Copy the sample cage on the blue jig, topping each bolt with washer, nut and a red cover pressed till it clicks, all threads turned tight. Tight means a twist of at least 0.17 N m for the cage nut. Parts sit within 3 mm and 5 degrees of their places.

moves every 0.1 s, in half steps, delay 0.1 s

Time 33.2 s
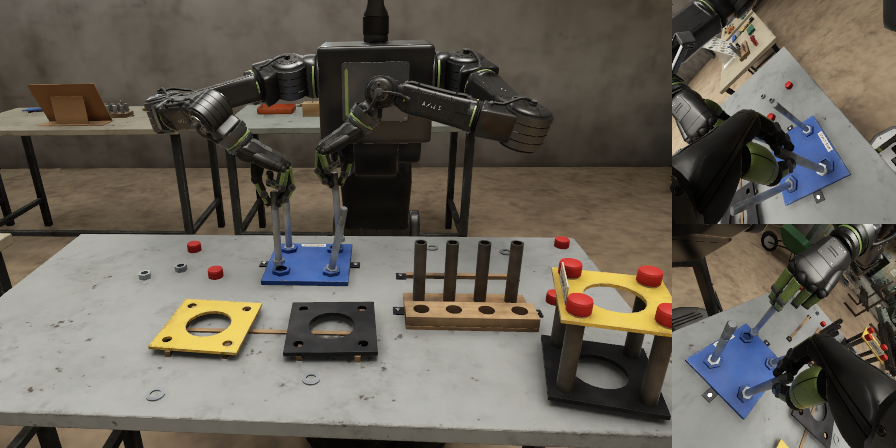C523 R465592508501600500599499517006t515535624i524556626m505556625r490543555l478542551e400555561 L495592533500600500600500493007t515464624i524442625m505443626r490457556l478458551e590558507

hold
L504498501
hold
hold
hold
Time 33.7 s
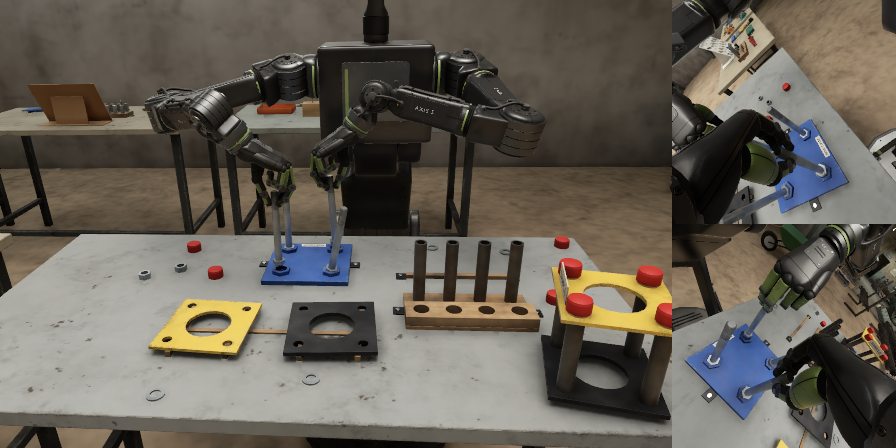C523 R465592507501600500599499517006t515535624i524556626m505556625r490543555l478542551e400555561 L495592534500600500600500493007t515464624i524442625m505443626r490457556l478458551e589559507

R502498502 L502496502
R504498501 L504496500
Lm500513493
L504498501
Rt499519493m501488493
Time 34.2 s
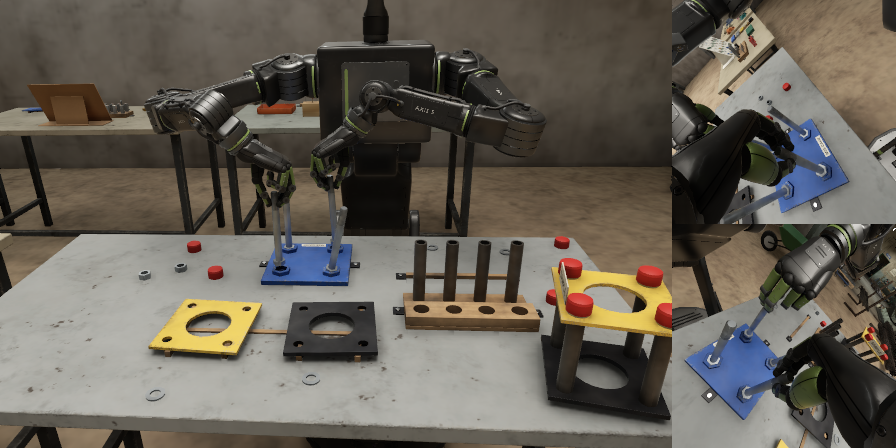C523 R465593507501600500599499517006t515535624i524556626m505556625r490543555l478542551e400555561 L495593534500600500600500493007t515464624i524442625m505444626r490457556l478458551e590559508

hold
R502496502500506500500 L502496502500506500500
R502496502500516500500m498488494 L500498502500512500500
R504498501500522500500 L500500502500518500500
R504498501500524500500 L499500504500520500500
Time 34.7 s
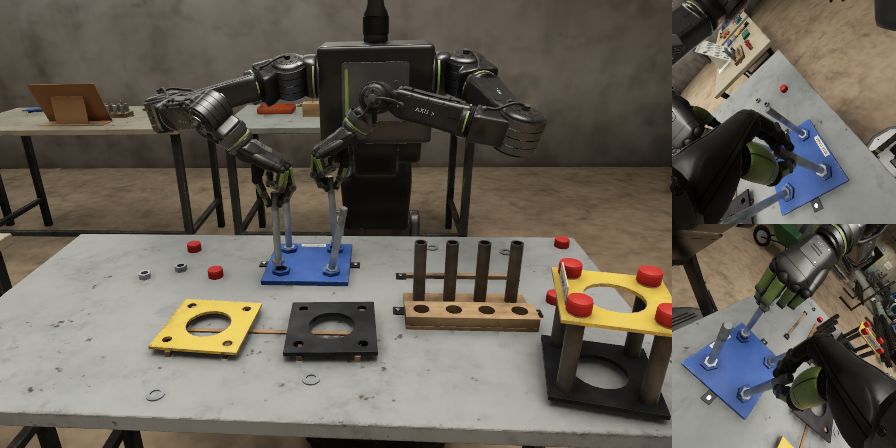C523 R466593507501600500600499507006t513535624i524555625m506557626r490543555l478542551e399555563 L495593534500600500599500485007t515464624i524442625m505444626r490457556l478458551e590559508

R502498502500524500500t503519493i498492497m499487493 L499500504500518500500
R502498502500524500500 L500500504500518500500
R502498502500526500500 L500500502500514502500
R502498502498526500500
R504498501498524500500 L502496502500502500500
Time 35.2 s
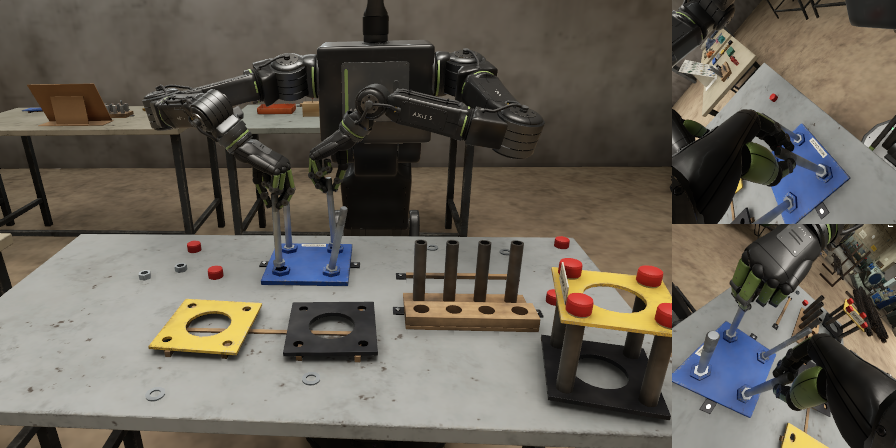C523 R466593507501600500599499484006t513535624i524555625m506557625r490543555l478542551e397553568 L494594534500600500596500472007t515464624i524442625m505444626r490457556l478458551e589560508

R504498501500524500500
R502496502500518500500
hold
R502496502t504519493
hold
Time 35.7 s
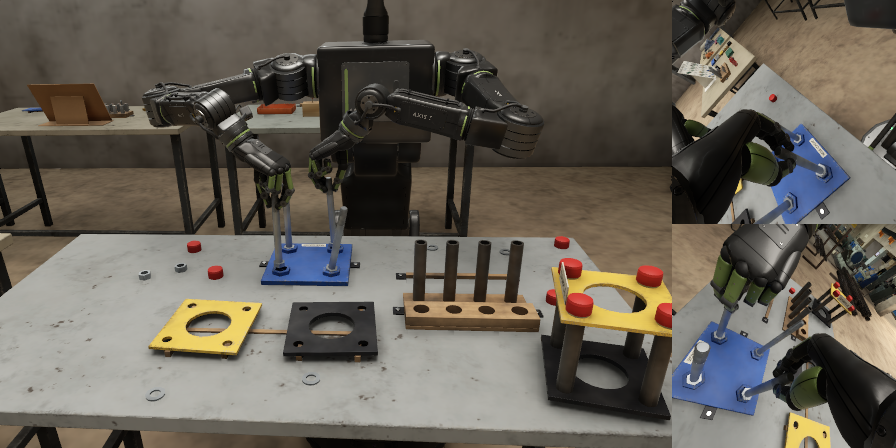C523 R466593507501600499596498472006t513535624i524555625m506557625r490543555l478542551e396553571 L494594534500600500596500471007t515464624i524442625m505444626r490457556l478458551e589560508

hold
hold
R504496501500510502500 L504496501500502500500
R504498501500520502500 L504498500
R504498501500524500500 L504498500498504500500
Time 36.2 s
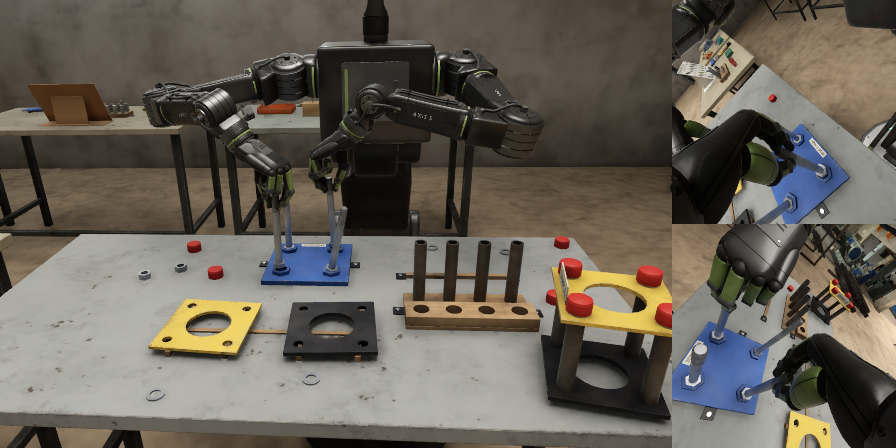C523 R466594507501600499594499465006t514535624i524555626m506557625r490543555l478542551e396553571 L494594534500600500596500471007t515464624i524442625m505444626r490457556l478458551e589560508

R504498501500524500500 L502500500
R504502501500514500500 L502504502500502500500
R502508502 L502508502
R502512502 L502512502
R502510502 L502512502
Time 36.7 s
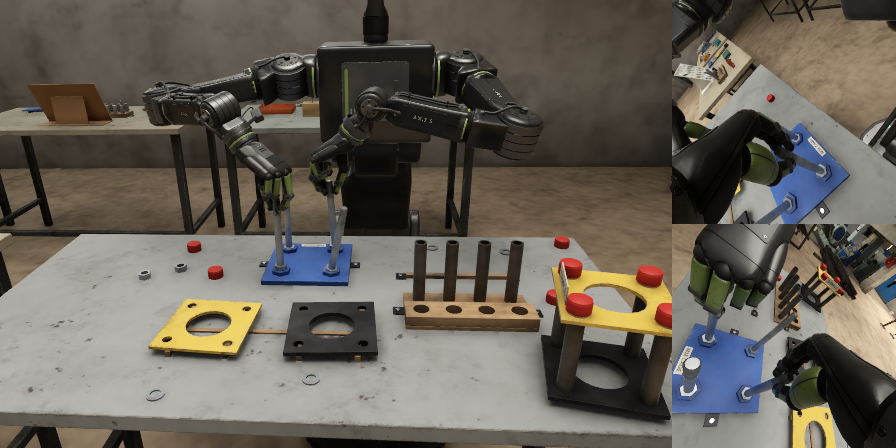C523 R466596507501600500589499455006t514535624i524555626m506557625r490543555l478542551e395553573 L494596534500600500595500469007t515464624i524442625m505444626r490457556l478458551e589561508

R502506504
L504502503
R502496502
hold
hold
hold
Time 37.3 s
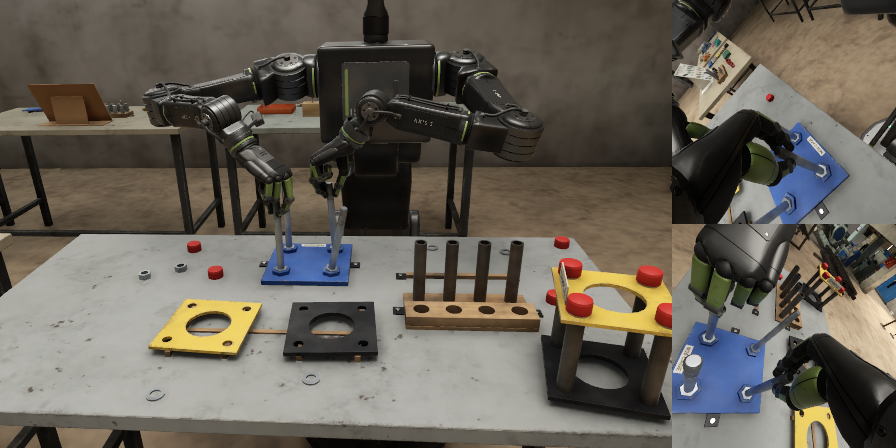C523 R466597507501600499589499455006t514535624i524555626m506557625r490543555l478542551e395553573 L494597534500600500595500469006t515464624i524442625m505444625r490457556l478458551e589562508

hold
R504496501t504519493i498491496m499486492
hold
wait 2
R502496502500502500500t502510497i499495498m500493497 L502504502500502500500t498492497i499503499m500506497
R502496502500504500500t499500500i499500500m500500501 Lt500501500i500501500m500501500
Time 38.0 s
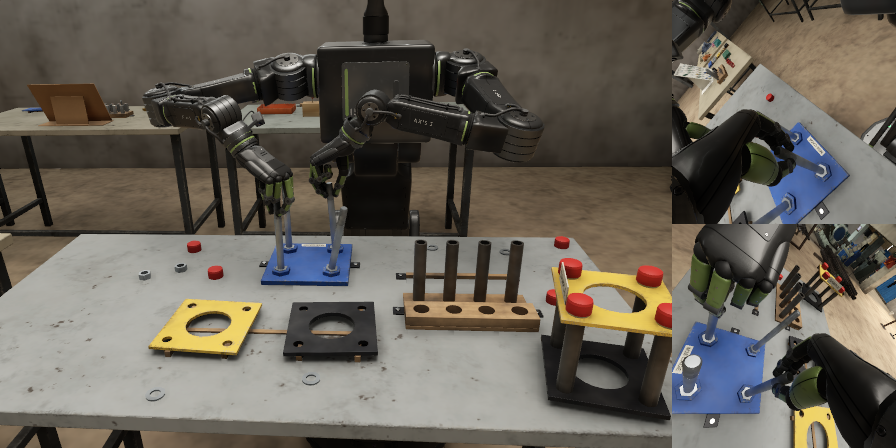C523 R467597507501600499589499455006t515534624i524556625m506556625r490543555l478542551e395553573 L494597534500600500595500468007t515464624i524442625m505444625r490457556l478458551e589562508

Rt500498500i500502500m500502500 L502502502500502500500t500502500i500498500m500498500
R502494502t500496500i500504500m500504500 L504498501t500503500i500495500m500495500
R502478502t501491499i501512499m500511499r500499502l500499501 L502478504t500509500i500488500m500486500r500501502l500501501
R502460502t501487500i500516500m500514500r501496504l501498505 L502456502t500513500i500486501m501484500r500504504l501503503e497466490
R498454502t500491500i500511500r500499505l500499504e498482496 L503454496502498500500t500509500i500492501m501490500r500501505l501502506e497466492
